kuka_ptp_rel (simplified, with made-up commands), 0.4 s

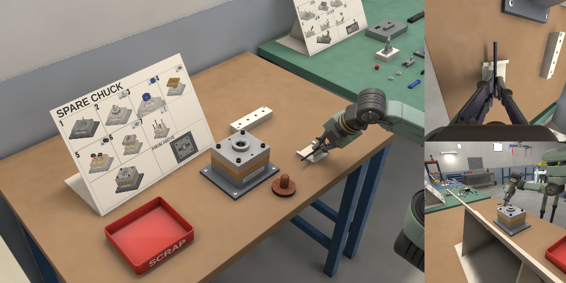R joints 92 85 -63 132 -95 90 128, 637 -167 41, 50 0 -86, 86 0 50, 5. Torso joints 563. Base. Camera 81 730 880, 59 -51 -63, -66 -75 -1

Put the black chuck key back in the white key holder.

PTP_REL {A1 0.02, A2 -0.14, A3 -0.71, A4 -0.08, A5 -0.17, A6 0.13, A7 -0.09}
GRIP(0.0)
